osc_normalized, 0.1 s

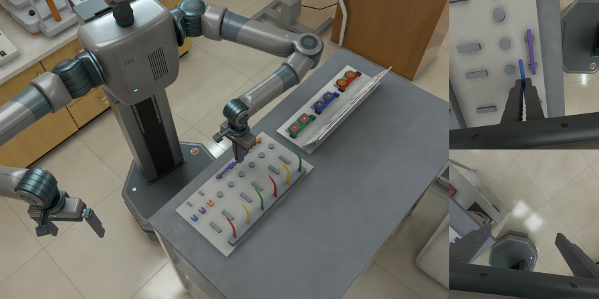R 503 -469 266, 0 1 -100, -64 -77 0, 128. L 480 122 65, 0 -1 -100, -99 -17 0, 6. Base. Camera 1180 -359 1316, -50 30 -81, 59 80 -7

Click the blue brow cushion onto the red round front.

[0.000, 0.000, 0.000, 0.000, 0.000, 0.000, -1.00, -0.008, 0.154, -0.001, 0.000, 0.000, 0.000, 1.00, 0.000, 0.000, 0.000]
